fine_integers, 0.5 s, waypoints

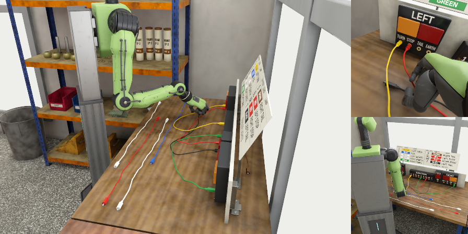R 446 -184 25, 20 30 -93, 86 -51 3, 7, tips 18 31 106, 18 63 108, 6 43 75, -10 40 66. Base. Camera -189 -1471 697, 32 84 -44, 93 -36 0
44645,-18425,2547,-25495,-14679,-4909,665,1795,3150,10586,1798,6285,10802,650,4345,7462,-974,4003,6594,0,0,0

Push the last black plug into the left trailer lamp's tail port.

45245,-16395,-539,-25163,-14038,-5453,693,1798,3128,10598,1776,6243,10722,647,4345,7473,-977,4047,6550,0,0,0
